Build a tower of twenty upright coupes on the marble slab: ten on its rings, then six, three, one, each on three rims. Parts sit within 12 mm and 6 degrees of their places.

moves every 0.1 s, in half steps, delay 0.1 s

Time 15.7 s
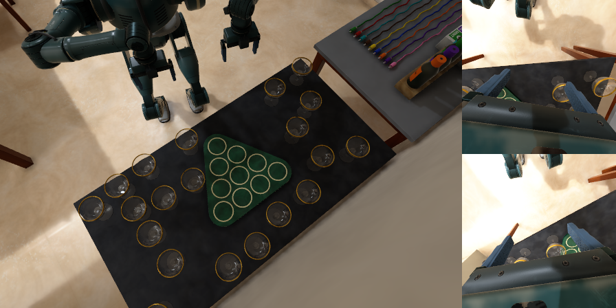C571 R433700390500600500595500532110e359658388 L508704423500600501595500530110e537662490

hold
R498498499500506496500 L502502496496494498500
R495492496500516491500 L502506490491484496500
R489486490501530483500 L504508482478468494500
R481478484503548475500 L507508472468452494500
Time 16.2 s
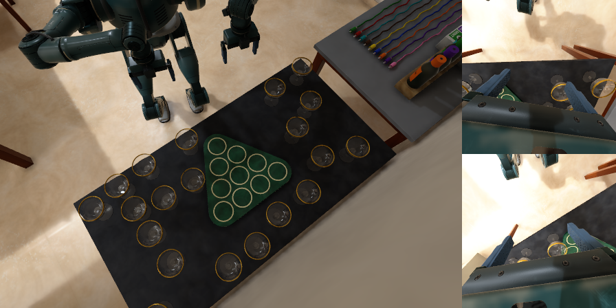C571 R432698389509600500598491516110e355659388 L508705420504599490589501546110e538663492

R472470480505564467500 L505504462456436499500
R466460477507576461500 L499498455446426506500
R461456475510584460500e399500521 L493488455444422516500e504516529
R457456473512588461500e402498529 L486476456443422526500e502508523
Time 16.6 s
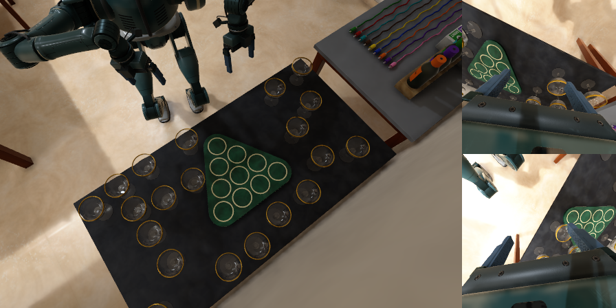C571 R426691384532595495589468468110e336659390 L508705412512592463559524577110e539667497

R454458472513588462500e411500533 L479464459445422536500
R450458470513588464500 L478456463448424544500
R448458469514588465500 L479448466451424552500
R448458469516588466500 L481442469456426556500
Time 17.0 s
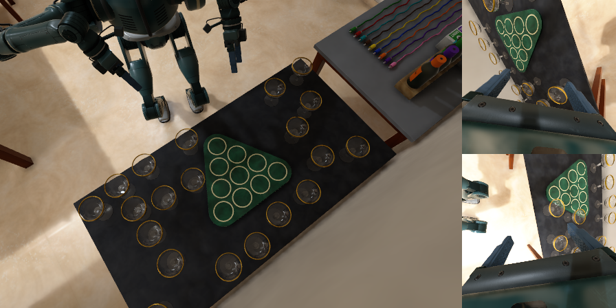C571 R415682378547585478542456421110e319660397 L504696404516576437501563577110e539667499

R447460466516588466500 L485436471460426561500
R446462464514588467500e458492533 L488432474466428563500e491468482
R445462461514590465500e465488532 L488428474467428566500e488462479
R445460463513588464500 L488428479470430568500e485460475
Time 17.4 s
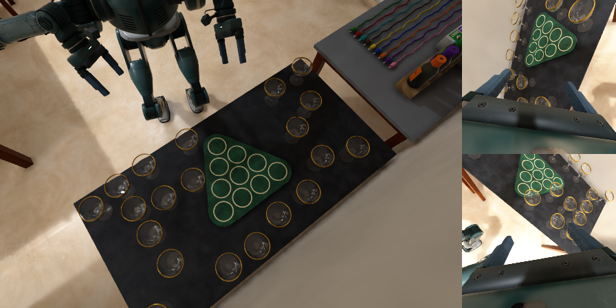C571 R404673371546577456475463410110e309659404 L501681398520565427438566542110e537661495

R445462463511588463500 L488430483474430569500e483460474
R446462464510586460500 L486432487477430571500e481458475
R450464470509580462500 L486440491481436568500e480462477
R455468474505572465500 L488450497486444562500
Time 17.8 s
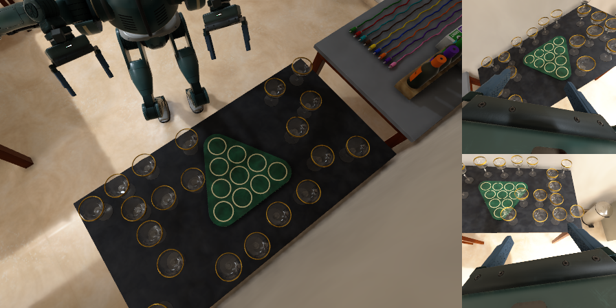C571 R393666363533570436420485442110e306657408 L498667396525564427404528492110e533653490

R466476482504556473500 L491466500490458549500
R477484487503538479500 L493478501495472535500
R488492492502520487500 L497488501497484521500
R495498497500508496500 L499496502
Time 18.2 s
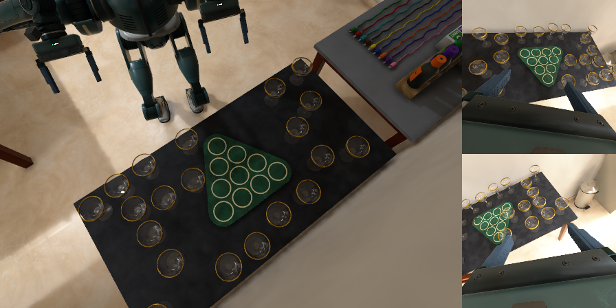C571 R388662360524567430405500468110e306655409 L497662396523567429405501469110e532650488

hold
R500500500
hold
B503500502
B511499507
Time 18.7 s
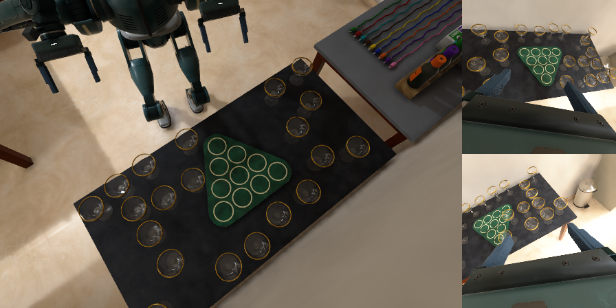C571 R388662360523567429405500469110e307655408 L497662396523567429405500469110e532650488

B523499513
B535498520
B545498526
B553497531
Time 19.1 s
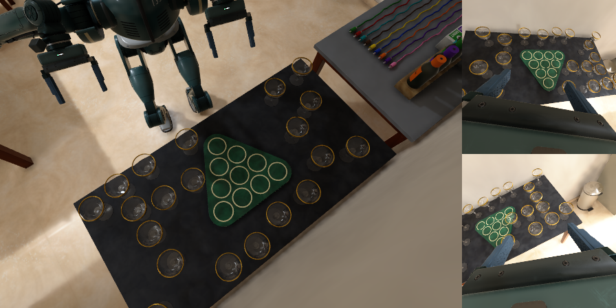C571 R400662344528567431407500463110e315655391 L507662387528567431407500463110e535650482

B559498534
B565498538
B568498540
B569497540
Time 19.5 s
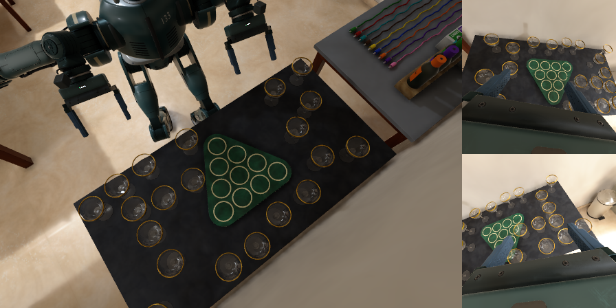C571 R421662321534567434411500454110e334655356 L524662374534567434411500454110e543650470

B568497539
B564498537
B559498535
B551498530
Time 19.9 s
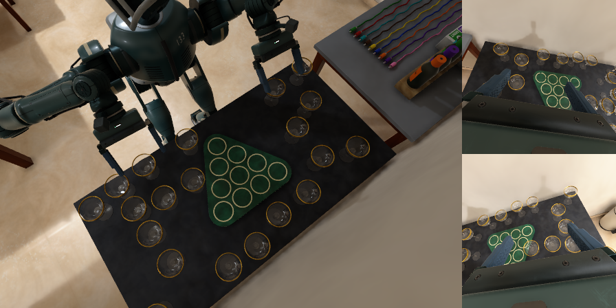C571 R451662296542567439417500443110e357655323 L546662360542567439417500444110e552650460

B542498525
B532499519
B522499513
B510499506
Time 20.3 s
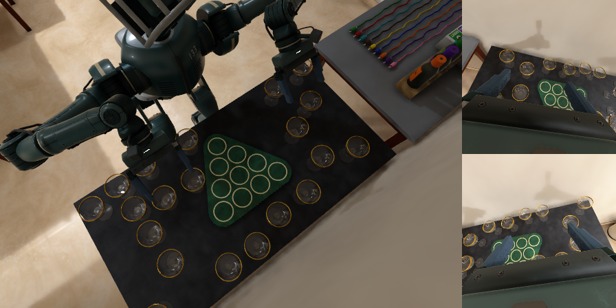C571 R464662286545567441420500440110e371655306 L555662356545567441420500440110e558650454

hold
hold
hold
hold
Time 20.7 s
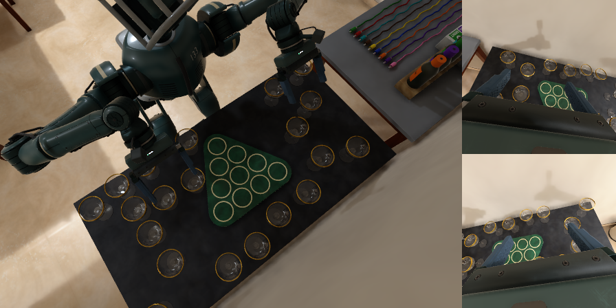C571 R464662287545567441420500439110e371655306 L555662356545567441420500439110e558650454

hold
hold
R509508495500498500494 L506512496502502501494
R519520489502496501500 L514526489
R535538477503492504500 L526550482503504504500
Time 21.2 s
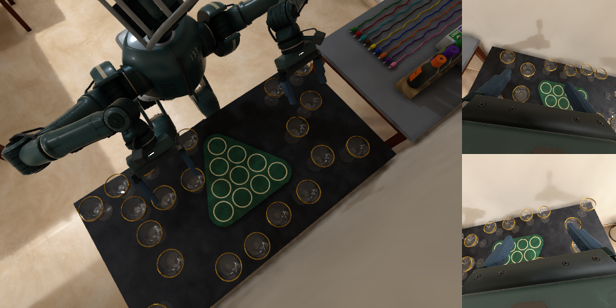C571 R466664285546567442422500438104e372656305 L557665355544567441420500440104e559651454

R549552470505488504500 L534568474506506505500
R561562465505484504500 L541582469508506506500
R564568462505482504500 L546590464509508504500
R565570460506482505500 L548592465509508504500e514528484
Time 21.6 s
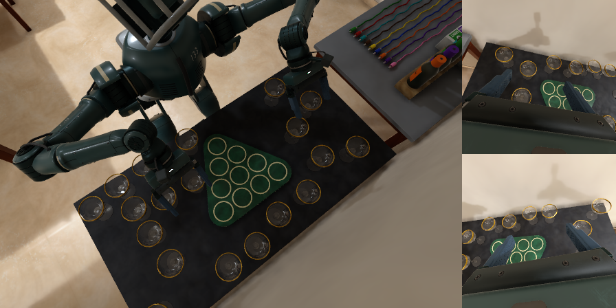C571 R477676278549571449428500430104e379660301 L565680349539572443417500444104e562658451

R566570458506482505500 L548592465508508506500e511522481
R565570460505484504500 L546592464506508505500
R565570460505484504500 L548594465507508503500
R565570460504482506500e555518486 L548592465509508504500
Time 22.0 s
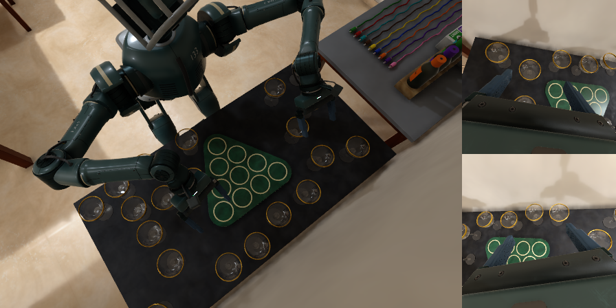C571 R491690270552575458437500422104e389664297 L575700341533577445414500449104e565663446

R566570458504482506500 L548590465509508504500
R566568458504484506500 L544584468507508503500
R565568460504484506500 L538574471507506503500
R565568460502482505500 L527552480505506503500
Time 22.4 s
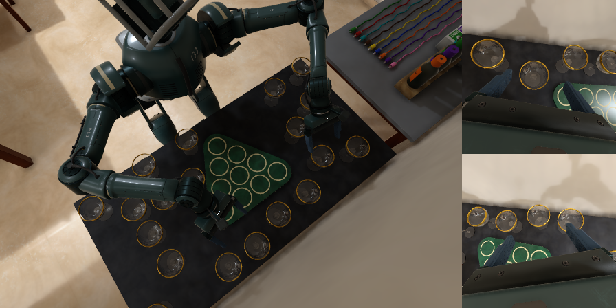C571 R506705261553579467447500415104e403670295 L584718334527581448411500454104e567669438

R564568459502484505500 L517532488
R559562464504486506500 L507516494
R555552468502486505500 L504508497500500500500
R540536477501490503500
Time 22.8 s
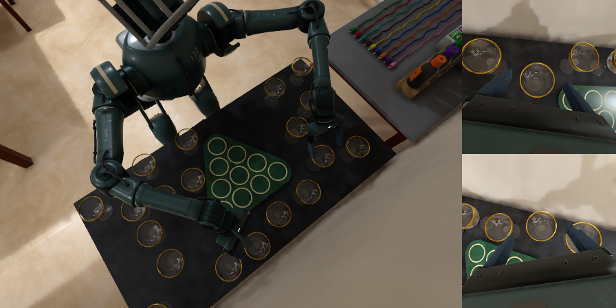C571 R518718254552581475457500410104e420678296 L587722333526582449411500455104e567671436

R525524485502494501500
R511510492
R506506496500498500500
hold
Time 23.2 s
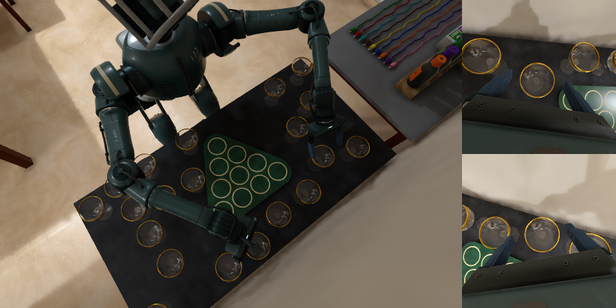C571 R522722251553582477460500408104e425680297 L587722332526582449411500455104e567671435

hold
hold
hold
L503510495
L502524490e500502487
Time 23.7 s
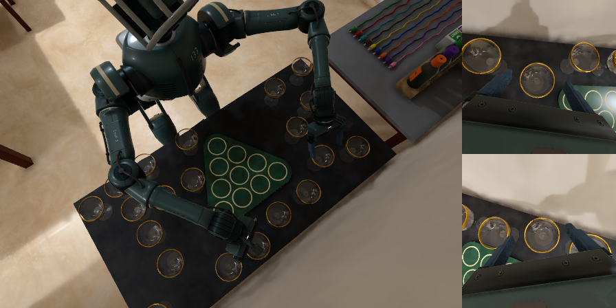C571 R522722251553582477460500408104e426680297 L587723332526582449411500455104e567671435

L504538486e500506482
L504546486499500502500e501512485
L502546490
L501540494
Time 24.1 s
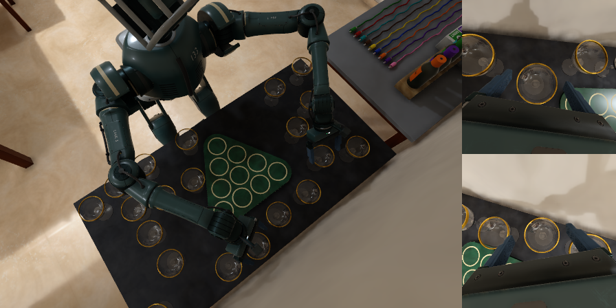C571 R522722251553582477460500408104e425680297 L588732330525582449411499455104e567673432

L499528497
L500518500
hold
hold
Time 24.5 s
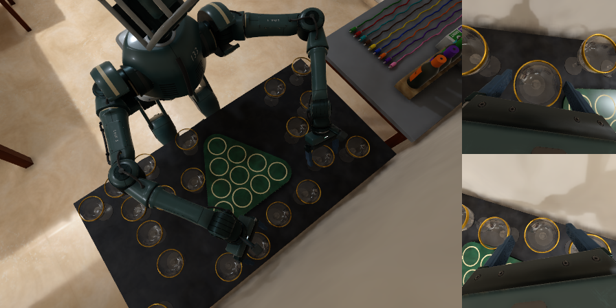C571 R522722251553582477460500408104e425680297 L588736329525582449411499455104e568675431

L500500500500500500478
hold
hold
hold
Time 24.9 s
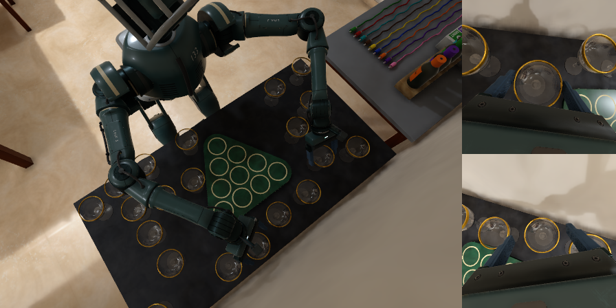C571 R522722251553582477460500408104e425680297 L588736329525582449411499455086e568675431

hold
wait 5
L500496500
L500484500
L498468499
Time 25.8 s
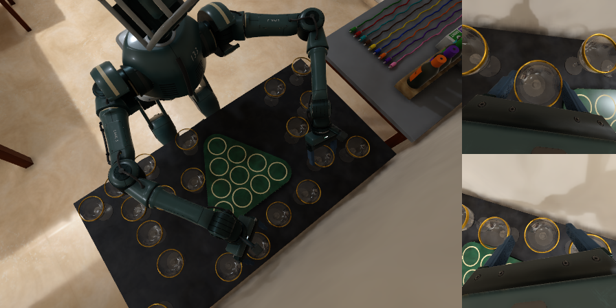C571 R522722251553582477460500408104e425680297 L588735329525582449411500455086e568674431

L491448496500502500500
L480436495500506500500
L457436488500512500500
L436446485500516500500
